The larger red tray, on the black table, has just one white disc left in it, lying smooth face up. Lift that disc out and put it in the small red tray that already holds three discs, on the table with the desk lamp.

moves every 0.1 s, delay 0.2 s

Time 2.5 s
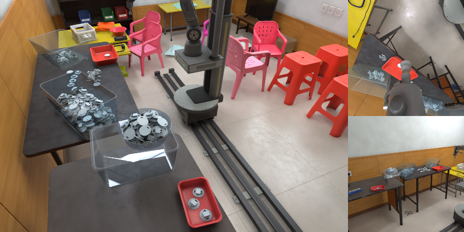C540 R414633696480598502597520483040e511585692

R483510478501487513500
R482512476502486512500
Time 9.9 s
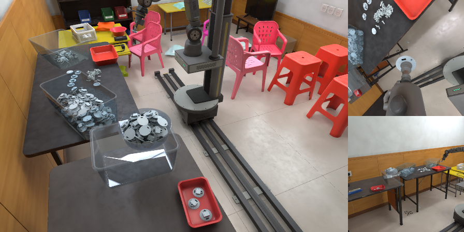C540 R435637622462588473512533594000e525582685

R503499498
hold
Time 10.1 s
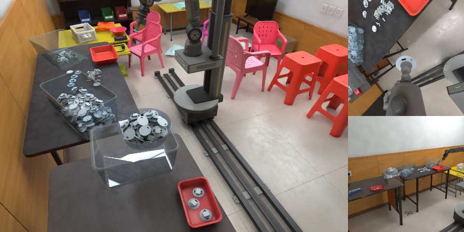C540 R437637621462588473512533594000e526582685

hold
hold
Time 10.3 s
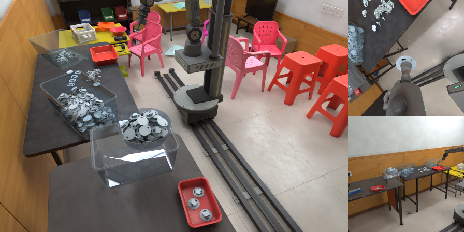C540 R437636621462589473512533594000e526582685

B500502500
B500505500
B500509500
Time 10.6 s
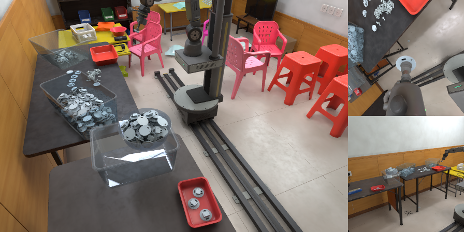C540 R437636621462589473512533594000e526582685

B499513500
B499517500
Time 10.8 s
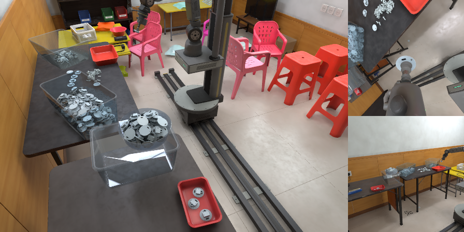C540 R438636619462588473512533594000e527582683

B500522500
B500526500
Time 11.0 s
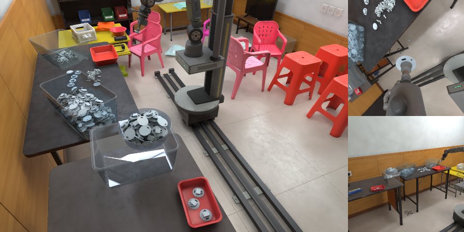C540 R440636616462588473512533594000e528582680

B500530500
B500535500
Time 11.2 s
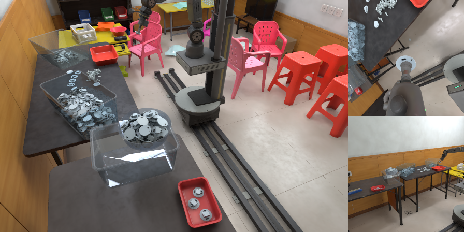C540 R442636611462589473512533594000e530582675

B500539499
B500542499
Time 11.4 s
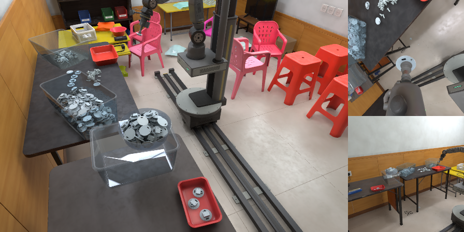C540 R444636604462589473512533594000e533582668

B499545500
B499549500
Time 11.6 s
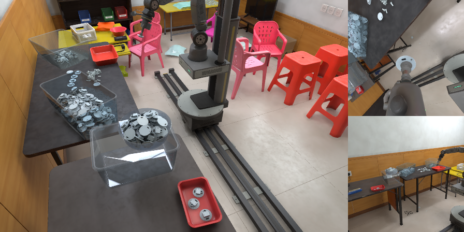C540 R447636595462589473512533594000e536582659

B500553500
B500556500
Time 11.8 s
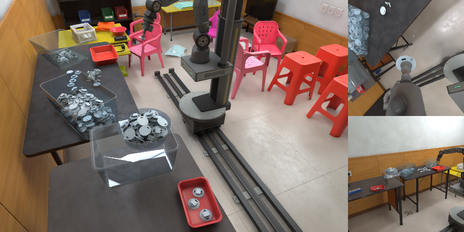C540 R452636585462588473512533593000e541582649

B499558499
B499561499
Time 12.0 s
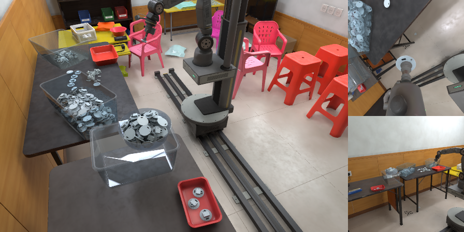C540 R456636574462589473512533594000e545582638

B500564500
B500566500
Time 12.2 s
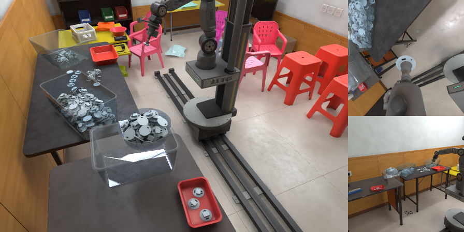C540 R461636562462588473512533593000e550582626

B499567499
B499569499
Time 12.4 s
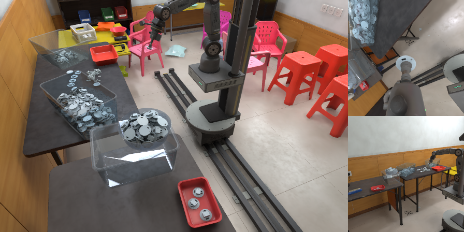C540 R466636548462589473512533594000e555582612

B499571500
B499572500
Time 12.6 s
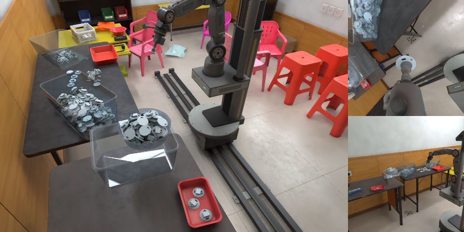C540 R472636534462588473512533593000e561582598

B499573500
B499574499
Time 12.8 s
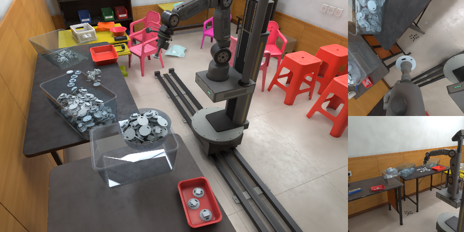C540 R478636519462588473512533593000e567582583

B499574499
B499574500
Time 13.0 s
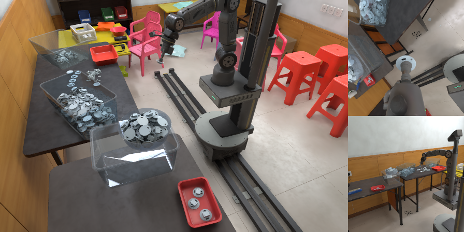C540 R484636504462588473512533593000e573582568

B499574500
B499574499
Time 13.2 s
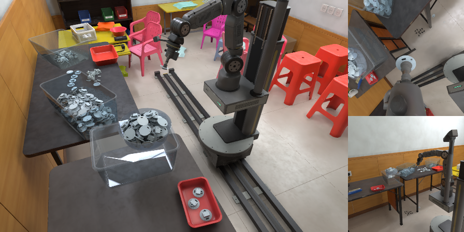C540 R490636489462588474512533593000e579582552

B499573499
B499572500
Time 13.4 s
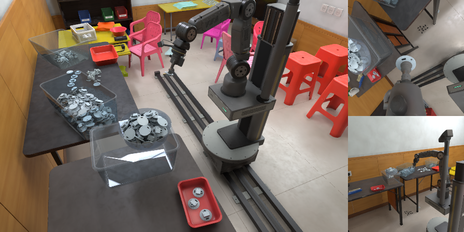C540 R496636474462588474513533593000e585582537

B499570500
B499569499
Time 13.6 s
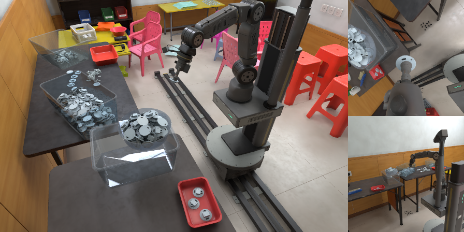C540 R502636459462588474513533593000e591582522

B499567499
B499566500
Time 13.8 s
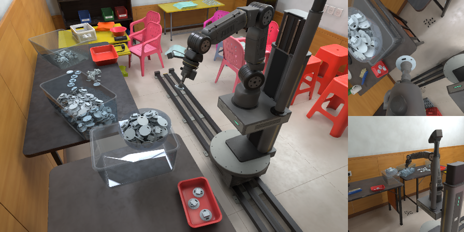C540 R507636445462588474513533593000e597582508

B499563500
B499561500
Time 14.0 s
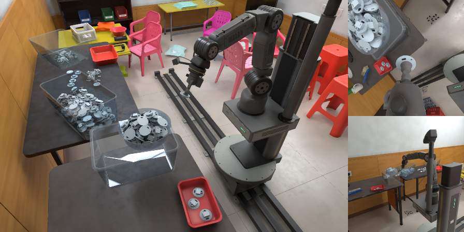C540 R513636431462588474513533593000e602582494

B499558500
B499555499
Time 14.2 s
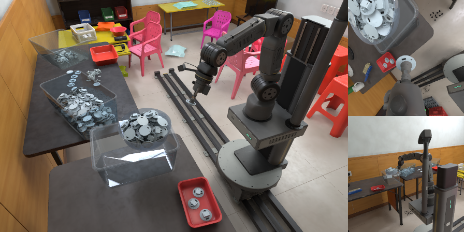C540 R518636418462588474513533593000e607582482

B499552499
B499549500
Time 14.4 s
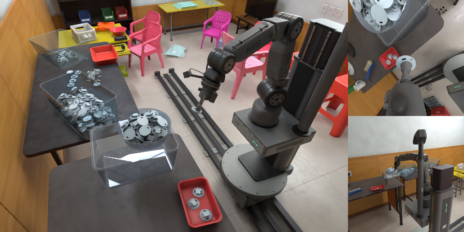C540 R522636407462589474513533593000e612582470

B499545500
B500541500
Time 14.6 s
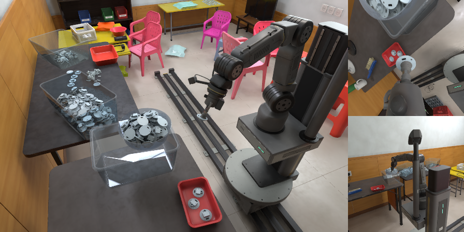C540 R526636397462589474513533593000e616582460

B500537500
B499534500
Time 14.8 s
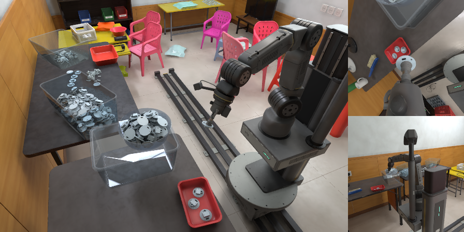C540 R529636388462588474513533593000e619582451

B499530499
B499526499
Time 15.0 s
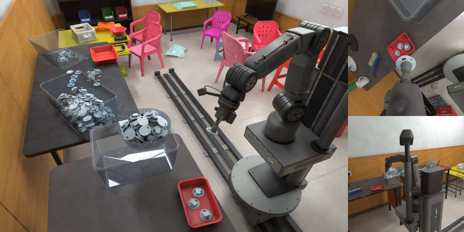C540 R532636381462588474513533593000e622582444

B500521500
B500516500
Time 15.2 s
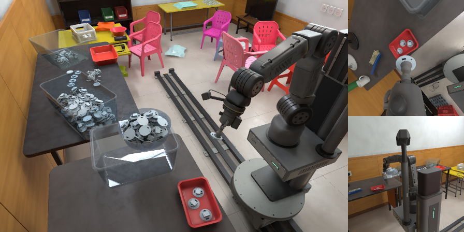C540 R535636376462589474513533593000e624582439

B500512500
B500508500
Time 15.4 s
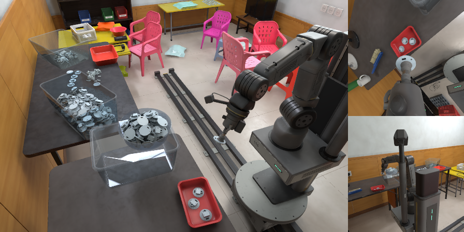C540 R536637372462589474513533593000e626582435

hold
hold
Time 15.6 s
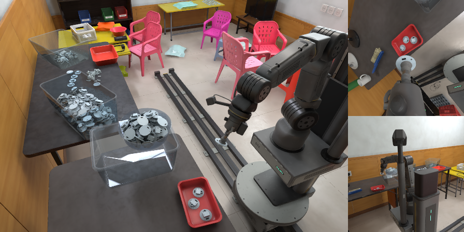C540 R536637370462589474513533593000e626582434

hold
hold
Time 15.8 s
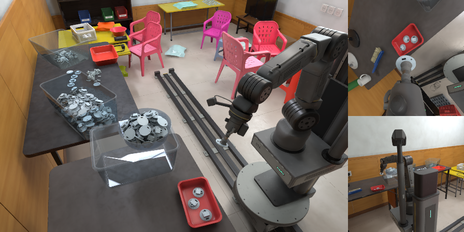C540 R537636370462588474513533593000e626582434

R499506496500499500500
R496514492
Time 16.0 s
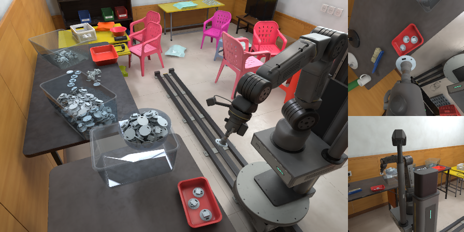C540 R537636370462588474513533593000e626582434

R494523488500498500500
R493531484500496500500
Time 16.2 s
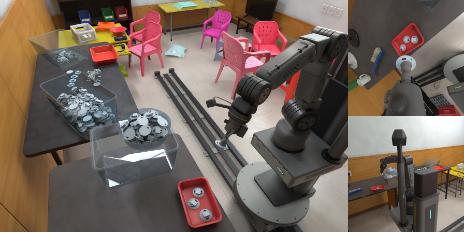C540 R536639369462589474512533594000e624582433

R491539482501496499500
R491543481501497498500
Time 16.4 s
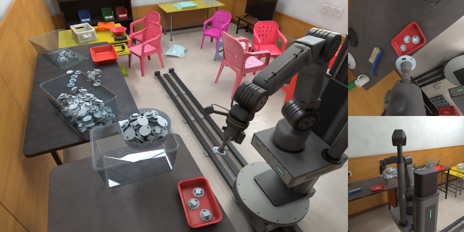C540 R534646365463589473510533594000e619583432

R492544482503498496500
R493544484505499494500
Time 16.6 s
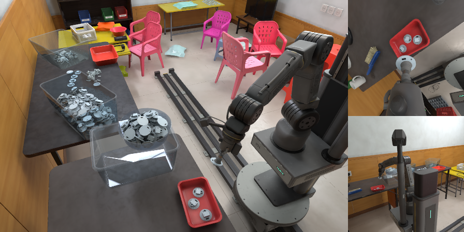C540 R532656361465590473508532594000e612586430

R494541487505500494500
R495535490504500495500
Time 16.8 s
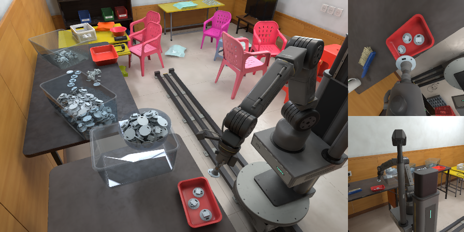C540 R531665357470592476508528596000e604589427

R497527493503500496500
R498520495502500497500
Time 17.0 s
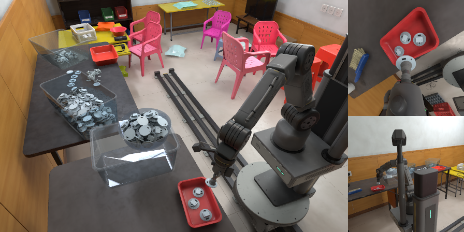C540 R529673355473594479510524597000e598592424

R499513497501500498500
R499507498501500499500
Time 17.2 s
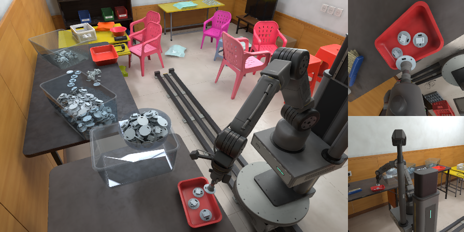C540 R529678354476595481510522597000e595595422

R499504499
hold
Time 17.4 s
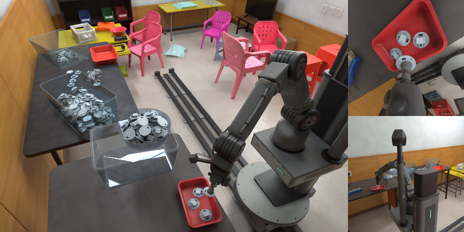C540 R529680353477595481510522597000e594596421

hold
hold
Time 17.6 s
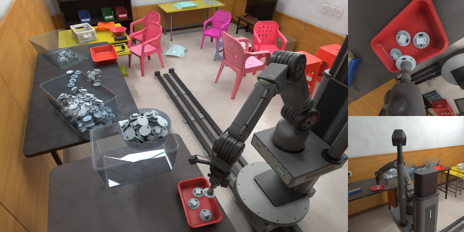C540 R529680353477596482510521597000e593596421

R499503498502500498500
R497506497503500496500
R495510495505500494500
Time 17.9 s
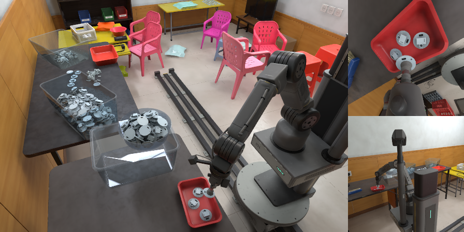C540 R529680353477596482510521597000e593597420

R495513494507500492500
R495516494507500491500
